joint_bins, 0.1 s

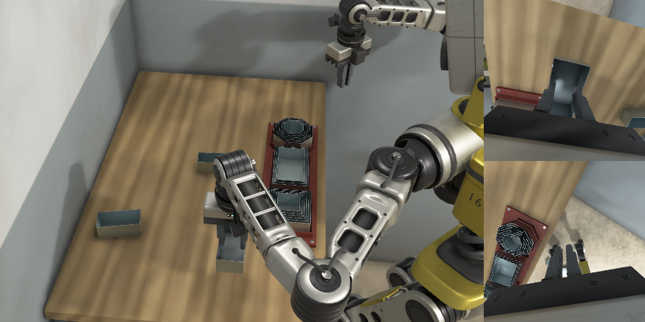R joints 94 21 -79 90 -86 102 -110, 448 -50 154, 0 0 -100, 0 -100 0, 9. L joints 93 117 -87 128 -88 95 -31, 219 465 92, 1 0 -100, 66 75 1, 33. Torso joints 374. Base. Camera -443 925 1065, 59 -43 -68, -58 -81 1

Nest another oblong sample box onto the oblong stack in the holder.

128 128 128 128 128 128 128 22 126 113 132 135 132 128 150 101 128 128 128 128
